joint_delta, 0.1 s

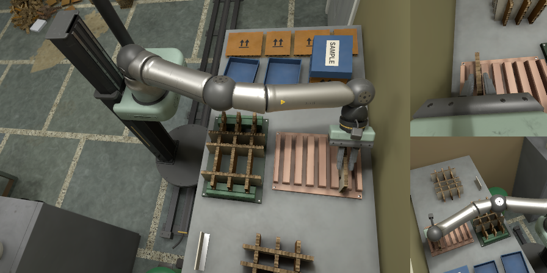R joints 30 81 69 44 -106 91 -77, 743 -263 933, 0 -62 -78, -100 0 0, 21. Torso joints 543. Camera 557 -599 1797, -26 41 -88, 96 17 -21

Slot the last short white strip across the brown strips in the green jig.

R501501499503500498502500
